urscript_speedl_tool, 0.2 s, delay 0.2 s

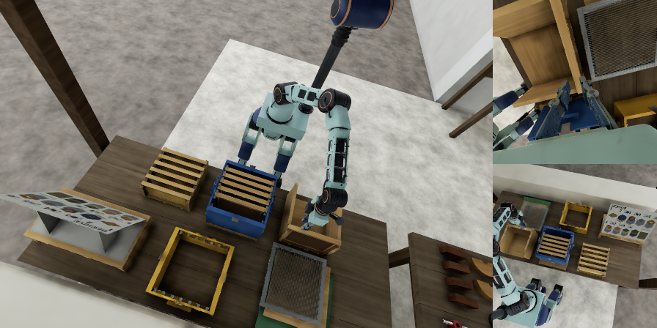R 410 987 354, 0 100 0, -28 0 -96, 25. Base. Camera 1228, 12 83 54, 99 -15 0

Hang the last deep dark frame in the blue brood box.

speedl(in_tool([0.100, 0.006, 0.018, -0.01, 0.02, -0.04]), a=5)
rq_move(208)
set_base([0.000, 0.000, 0.00])
